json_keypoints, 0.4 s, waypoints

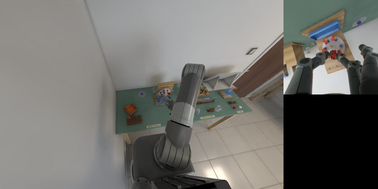R 547 -231 156, 89 2 -46, 19 89 41, 3, tips 0 -15 174, 30 95 176, 0 11 176, -30 95 176. Base. Camera 15 146 998, 61 -9 -79, -14 -99 0
{"arm": {"points": [440.9, -233.7, 211.7, 545.2, -241.3, 151.8, 549.6, -220.9, 161.1], "thumb": [0.0, -15.4, 174.4], "index": [30.3, 95.2, 175.8], "middle": [0.0, 10.7, 175.6], "ring": [-30.3, 95.0, 176.2]}, "base": [0.0, 0.0, 0.000]}

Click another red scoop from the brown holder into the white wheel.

{"arm": {"points": [475.5, -260.0, 187.2, 590.4, -266.8, 151.9, 593.5, -251.7, 164.7], "thumb": [0.0, 7.2, 163.0], "index": [30.3, 95.5, 175.7], "middle": [0.0, -20.9, 158.1], "ring": [-30.3, 94.9, 176.3]}, "base": [0.2, 0.0, 0.000]}
